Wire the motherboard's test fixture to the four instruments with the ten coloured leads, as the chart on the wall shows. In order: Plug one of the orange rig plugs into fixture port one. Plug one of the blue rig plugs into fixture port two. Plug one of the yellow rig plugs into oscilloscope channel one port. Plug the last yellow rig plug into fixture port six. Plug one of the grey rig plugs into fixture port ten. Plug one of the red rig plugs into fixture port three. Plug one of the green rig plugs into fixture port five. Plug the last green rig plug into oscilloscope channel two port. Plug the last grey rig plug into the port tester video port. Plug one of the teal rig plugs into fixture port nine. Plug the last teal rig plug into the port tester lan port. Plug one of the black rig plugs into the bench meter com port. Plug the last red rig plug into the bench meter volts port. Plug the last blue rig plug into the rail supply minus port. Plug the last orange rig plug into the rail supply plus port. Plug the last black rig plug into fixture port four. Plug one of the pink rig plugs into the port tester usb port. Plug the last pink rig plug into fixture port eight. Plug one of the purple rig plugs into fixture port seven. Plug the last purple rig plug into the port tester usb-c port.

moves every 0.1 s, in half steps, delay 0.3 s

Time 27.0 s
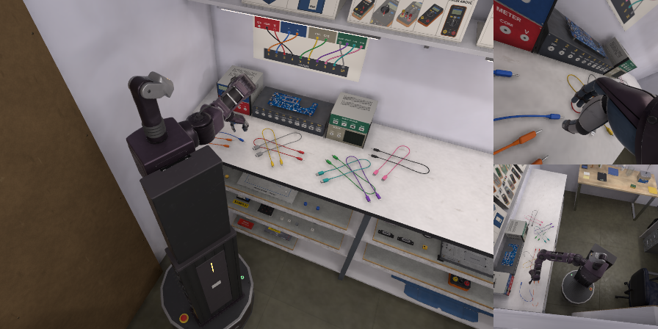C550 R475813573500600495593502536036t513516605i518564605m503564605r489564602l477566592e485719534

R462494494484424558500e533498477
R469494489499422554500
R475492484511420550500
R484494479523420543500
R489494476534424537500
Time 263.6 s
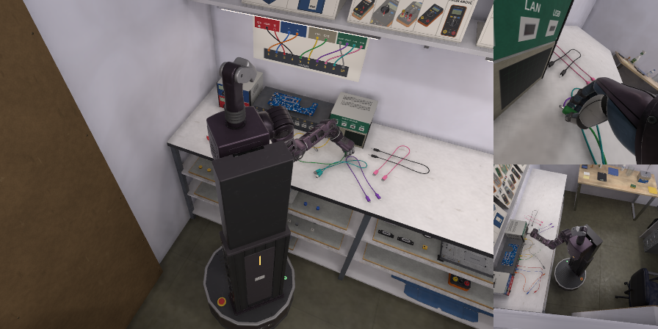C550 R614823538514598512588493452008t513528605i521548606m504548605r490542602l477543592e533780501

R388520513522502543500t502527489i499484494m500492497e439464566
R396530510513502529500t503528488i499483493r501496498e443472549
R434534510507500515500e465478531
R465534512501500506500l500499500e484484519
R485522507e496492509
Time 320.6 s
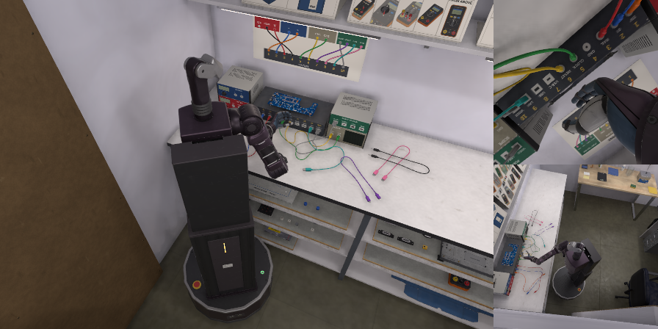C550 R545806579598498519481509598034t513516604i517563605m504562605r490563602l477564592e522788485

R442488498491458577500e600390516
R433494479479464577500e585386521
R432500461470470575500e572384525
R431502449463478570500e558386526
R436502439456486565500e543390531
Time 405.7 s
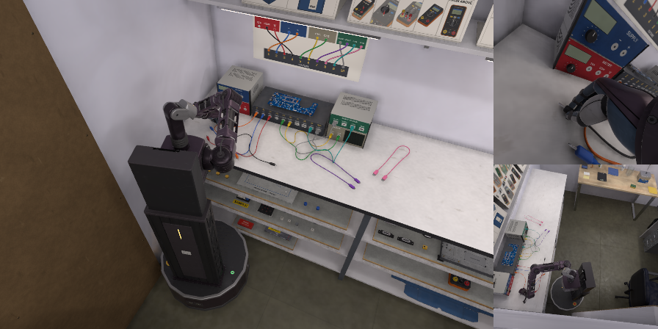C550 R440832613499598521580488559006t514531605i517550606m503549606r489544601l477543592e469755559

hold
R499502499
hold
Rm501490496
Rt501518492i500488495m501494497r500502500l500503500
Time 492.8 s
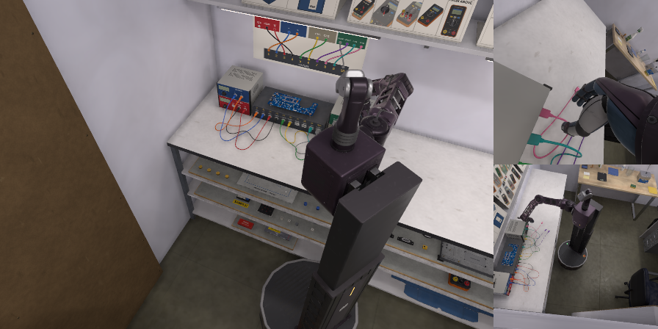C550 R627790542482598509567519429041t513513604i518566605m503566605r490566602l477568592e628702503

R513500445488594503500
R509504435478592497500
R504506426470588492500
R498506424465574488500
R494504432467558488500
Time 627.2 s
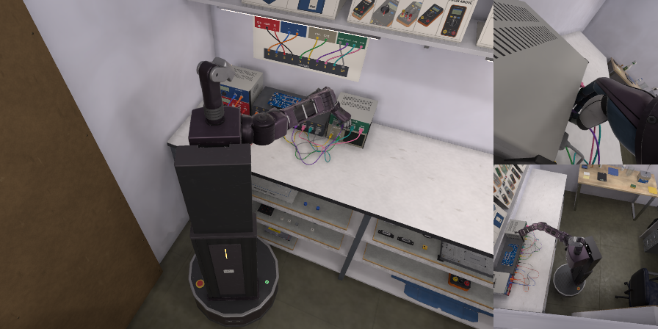C550 R607802560508600498588492453008t512529604i519549605m504550606r489543602l477545591e563727516

R499498508
R500498510i498485495m500490496r500499500l500499500
R500498513
R500500513
R499500516
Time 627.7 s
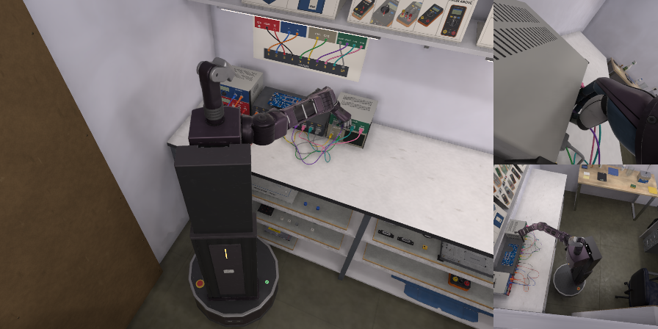C550 R608802560508600498588492453008t511530604i519549605m504550606r489543602l477545591e563727516

hold
R499498516t506524490i499484493m501488495r501497499l500499500
R498500514
hold
hold
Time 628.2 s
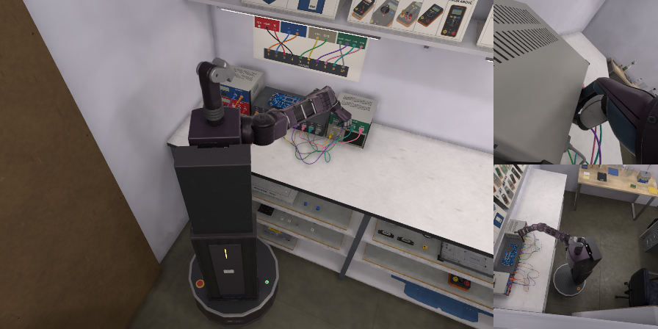C550 R608802561508600498588492453007t510530603i518549606m503551607r489544603l477544591e561728518

hold
R493498508503506500500
R489498506501512502500
R492496506497508502500
R496494508491498504500
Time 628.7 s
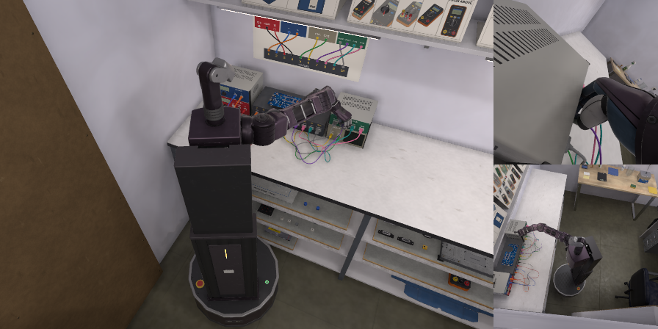C550 R608802561508600498588492453007t509530604i519549606m504550607r489543603l477543591e561728518

R500494507492488503500
R502496506498482501500
R504500505506482498500
R502504503512488496500
R499504506515496494500
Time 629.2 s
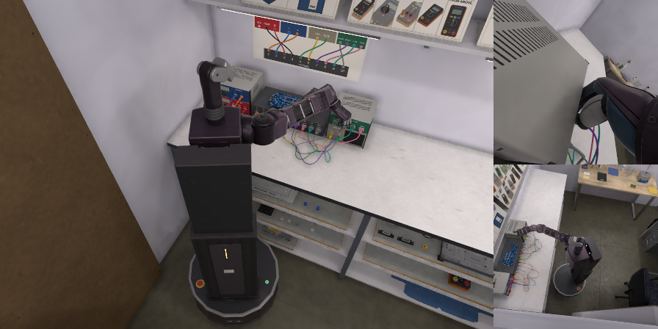C550 R608801561506600494586492450007t511530604i520549606m504550607r490542602l477543591e559729520

R496506508515504494500
R493504510512512496500
R491502512504516499500
R492498513497514502500
R492496513489510506500
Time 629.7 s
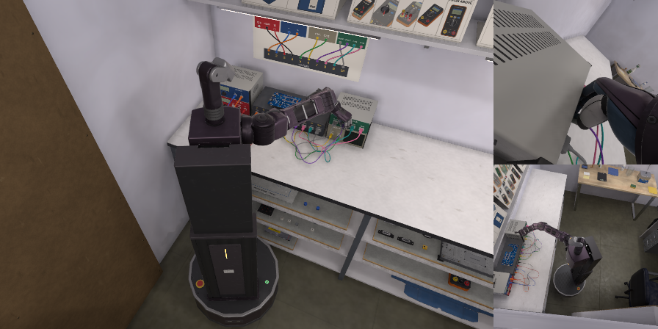C550 R609802561510599502590492456007t511529604i519548606m504549607r490542603l477543591e563727515

R494494512488502507500
R496494511489494508500
R499496508498490501500
R498500507508490497500
hold
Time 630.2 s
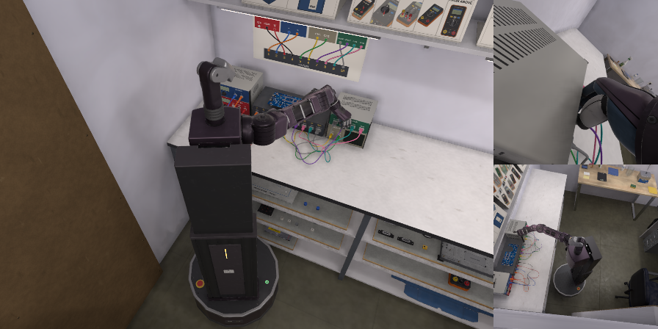C550 R608802562508600497585491448007t511529604i519549606m504550607r490543603l477543591e559730520

hold
R496500508503498500500
hold
hold
hold
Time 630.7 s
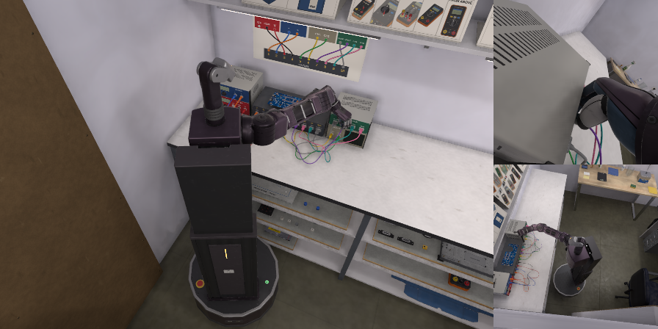C550 R608802562508600498588492452007t511529604i519549606m504550607r490542603l477543591e561728518

R497498502t504522491i498487495m500491496r499500500l499501501
R498498497t503507497i499499498m499501498r499508501l497508502
R496498495t502490500i499511499m499511499r500518501l499518501e506490495
R495496494t501483501i499515500m500515500r500520500l500520500
R496494491t501482501i499517500m500514500r501514499
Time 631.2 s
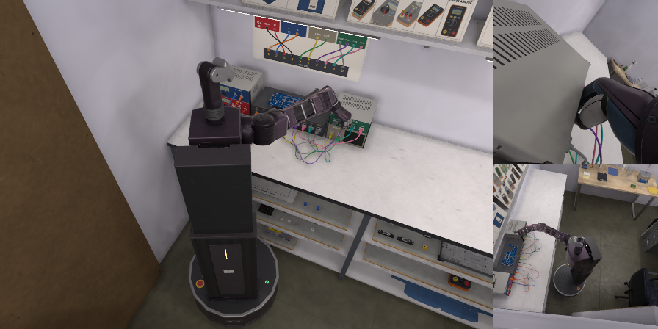C550 R608802562508600498588492453007t511529604i519549606m504550607r490542603l477543591e562728517

R494490489t500490500i499509500m500507499r501508499l501508499
R493482488i499503500r500505499l501505499
R492472486501500502500l501503499
R489464476504500509500i500499500
R487462460512500519500
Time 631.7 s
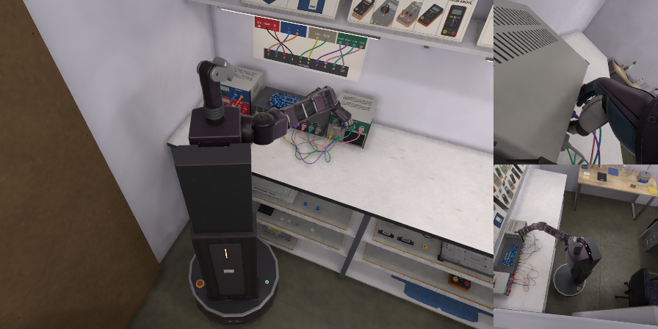C550 R608801561508600499588492453039t512514605i518565605m503565606r489562603l476564593e563725516

R487462442528504531500
R486462428541508542500t500501500
R484462402547508543500
R480464383543506538500
R482472382523498525500e511526330
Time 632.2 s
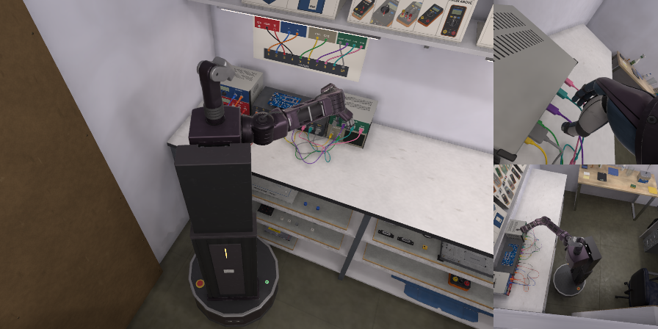C550 R605793554497600508588506453041t512512604i518566605m503566605r489566602l477568591e573718501

R486480398500490510500e498504390
R491490424486486498500e496488441
R493494450482488496500e498486474
R497498475e499490488
R498500491494498499500
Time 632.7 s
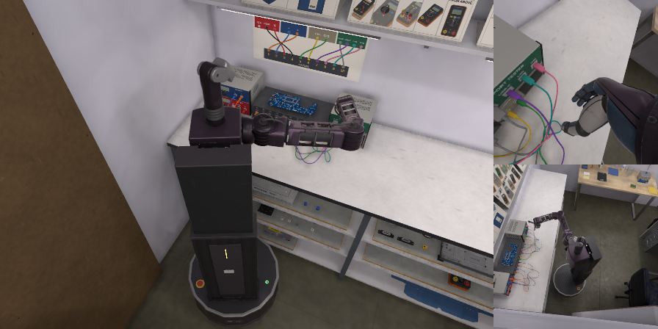C550 R601786529473591532581539457040t513513604i518566605m503566605r489566602l477568591e579721460

R499500498
hold
hold
hold
hold
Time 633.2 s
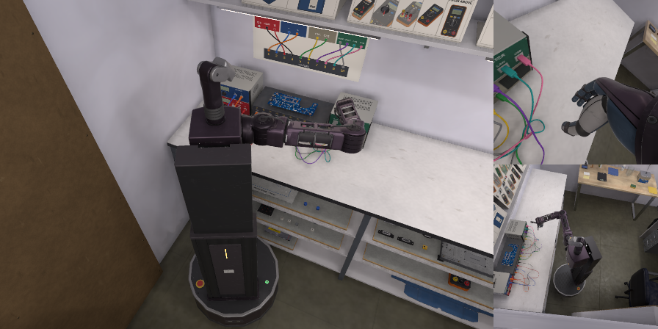C550 R600785522474594523584534459040t513513604i518566605m503566605r489566602l477568591e578719456

hold
R497500502
hold
hold
hold
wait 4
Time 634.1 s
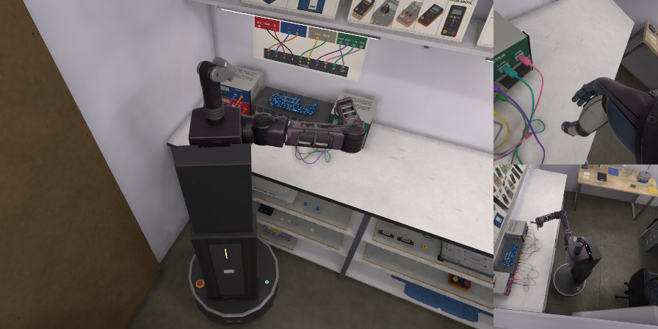C550 R600785522474594523584534458040t513513604i518566605m503566605r489566602l477568591e578719457

hold
hold
hold
hold
hold
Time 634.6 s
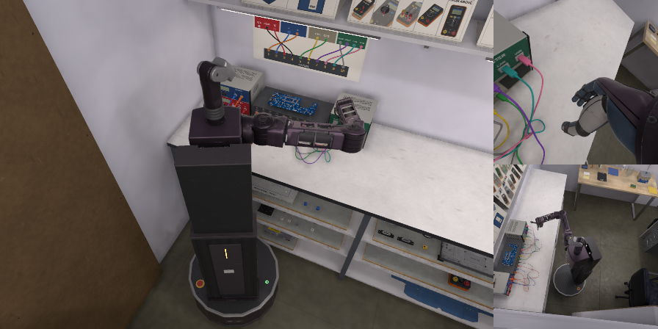C550 R600785522474594523584534458040t513513604i518566605m503566605r489566602l477568591e578719457

done
